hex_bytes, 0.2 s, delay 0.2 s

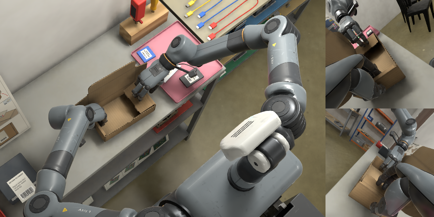R 102 1483 686, -21 97 -15, -78 -26 -57, 41, tips 17 18 123, 26 76 125, 6 76 124, -13 40 66. L -69 1510 565, 0 100 -1, -79 -1 -62, 3, tips 16 -39 123, 25 -59 124, 6 -59 124, -14 -42 57. Camera 1544, 10 92 39, 99 -11 0

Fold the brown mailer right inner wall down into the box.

7FE8038239427FC80492C8008008008008008008008008008008008008007FF800800800800FFF800800800800800800800800800800800800
